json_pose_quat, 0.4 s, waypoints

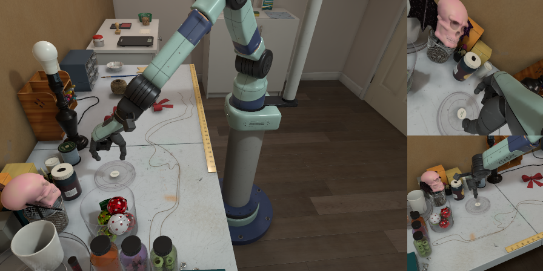R 548 385 842, 1 3 -100, 100 -1 1, 36, tips 15 11 124, 15 81 125, 6 43 74, -10 40 66, -22 39 60. Camera 355 1004 1394, -11 -78 -61, -99 11 4
{"arm": {"position": [0.548, 0.385, 0.842], "rotation": [0.007, -0.709, -0.705, -0.017], "gripper": 0.036, "thumb": [0.015, 0.011, 0.124], "index": [0.015, 0.081, 0.125], "middle": [0.006, 0.043, 0.074], "ring": [-0.010, 0.040, 0.066], "little": [-0.022, 0.039, 0.060]}}

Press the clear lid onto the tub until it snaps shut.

{"arm": {"position": [0.549, 0.377, 0.800], "rotation": [0.000, -0.694, -0.720, -0.002], "middle": [0.006, 0.043, 0.073], "ring": [-0.010, 0.040, 0.065]}}
